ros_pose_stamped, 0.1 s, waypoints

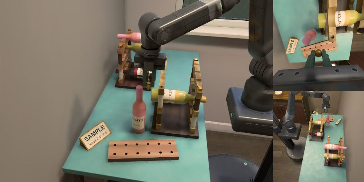R 545 210 276, 0 0 -100, -100 -4 0, 20. Base. Camera 452 985 757, 15 -82 -55, -98 -19 1
pose: {position: {x: 0.5453, y: 0.2095, z: 0.2758}, orientation: {x: -0.720, y: 0.694, z: -0.002, w: 0.001}}
gripper: {position: 0.0196}
base: {forward: 0.0000, left: 0.0000, turn_left: 0.000}

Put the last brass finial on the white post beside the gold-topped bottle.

pose: {position: {x: 0.5060, y: 0.1753, z: 0.3163}, orientation: {x: -0.723, y: 0.691, z: -0.001, w: -0.002}}
gripper: {position: 0.0000}
base: {forward: 0.0002, left: 0.0000, turn_left: 0.000}
